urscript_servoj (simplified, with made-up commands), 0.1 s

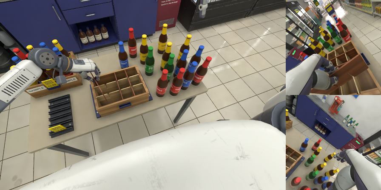R joints 87 72 -54 118 -102 93 -138, 489 -330 522, 0 0 -100, 100 0 0, 96, tips 15 -12 123, 21 106 124, 4 106 125, -13 107 122, -28 104 102. L joints 59 36 -69 90 89 -57 -36, 551 64 224, 0 -6 -100, -20 98 -6, 0, tips 15 -41 124, 24 -55 126, 7 -55 125, -10 -42 56, -22 -42 51. Torso joints 812. Base. Head -20 61. Camera 112 -23 746, 46 -17 -87, -35 -94 0
right: servoj([1.5105, 1.2572, -0.9404, 2.0588, -1.7734, 1.6211, -2.4117])
right: rq_move(0)
right: set_thumb([0.015, -0.012, 0.123])
right: set_index([0.021, 0.106, 0.124])
right: set_middle([0.004, 0.106, 0.125])
right: set_ring([-0.013, 0.107, 0.122])
right: set_little([-0.028, 0.104, 0.102])
left: servoj([1.0355, 0.6316, -1.2081, 1.5669, 1.5471, -0.9919, -0.6280])
left: rq_move(255)
left: set_thumb([0.015, -0.041, 0.124])
left: set_index([0.024, -0.055, 0.126])
left: set_middle([0.007, -0.055, 0.125])
left: set_ring([-0.010, -0.042, 0.056])
left: set_little([-0.022, -0.042, 0.051])
set_torso([0.812])
set_base([0.000, 0.000, 0.0000])
set_head([-0.3551, 1.0565])

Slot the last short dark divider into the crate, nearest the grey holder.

right: servoj([1.5111, 1.2574, -0.9398, 2.0605, -1.7725, 1.6217, -2.4100])
left: servoj([1.0562, 0.5360, -1.2161, 1.4598, 1.6106, -1.0429, -0.7849])
left: set_thumb([0.017, -0.057, 0.118])
left: set_index([0.022, -0.047, 0.123])
left: set_middle([0.005, -0.047, 0.122])
left: set_ring([-0.011, -0.042, 0.056])
left: set_little([-0.021, -0.041, 0.051])
